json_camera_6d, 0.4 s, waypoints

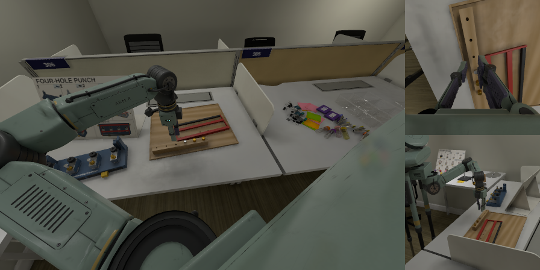R -125 -1 587, -1 67 74, -5 -74 67, 22. Base. Head -32 48. Camera 543, 0 -67 -74
{"arm": {"position": [-0.125, -0.001, 0.587], "rotation": [-0.998, 0.030, -0.046, -0.053, -0.740, 0.671], "gripper": 0.022}, "base": [0.000, 0.000, 0.000], "head": [-0.560, 0.838]}

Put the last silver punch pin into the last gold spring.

{"arm": {"position": [-0.083, 0.004, 0.611], "rotation": [-0.999, 0.036, -0.039, -0.053, -0.740, 0.670], "gripper": 0.022}, "base": [0.000, 0.000, 0.000], "head": [-0.560, 0.838]}
